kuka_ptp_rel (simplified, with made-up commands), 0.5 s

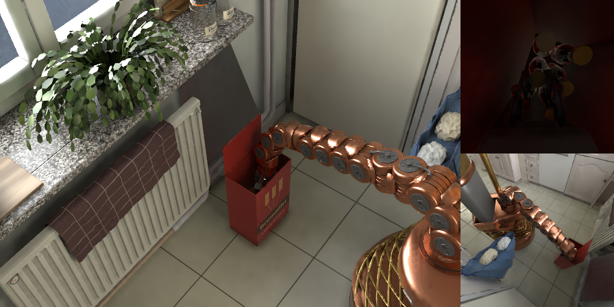R joints 49 35 0 2 15 25 57, 545 -443 175, 10 28 -96, 93 -36 0, 29. Torso joints 183. Camera 643 771 1930, 1 -64 -77, -100 5 -5

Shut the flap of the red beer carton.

PTP_REL {A1 -0.23, A2 0.15, A3 0.06, A4 -0.20, A5 -0.21, A6 0.15, A7 0.37}
GRIP(39.5)
